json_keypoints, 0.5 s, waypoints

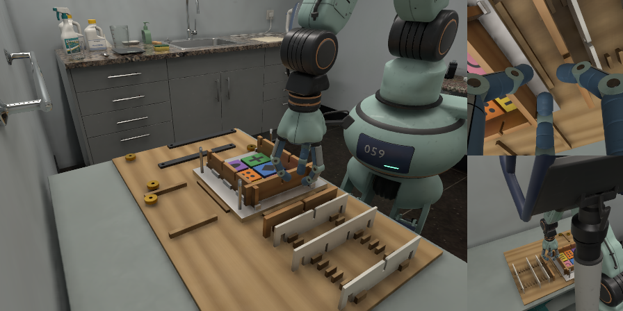R 406 -65 111, -3 0 -100, 96 28 -2, 28, tips 0 -22 147, 19 11 146, -19 11 147. Base. Camera 900 217 446, -64 -61 -46, -69 73 -1
{"arm": {"points": [408.9, -65.1, 231.1, 382.9, -71.3, 111.7, 428.5, -57.8, 110.5], "thumb": [0.0, -21.9, 146.7], "index": [19.2, 10.6, 146.5], "middle": [-18.7, 10.7, 146.5]}, "base": [0.0, 0.0, 0.000]}

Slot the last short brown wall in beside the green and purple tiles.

{"arm": {"points": [417.4, -40.3, 219.9, 405.6, -61.5, 100.0, 426.6, -18.8, 99.8], "thumb": [0.0, -21.6, 147.0], "index": [19.1, 10.4, 146.5], "middle": [-19.2, 10.6, 146.3]}, "base": [0.0, 0.3, 0.000]}
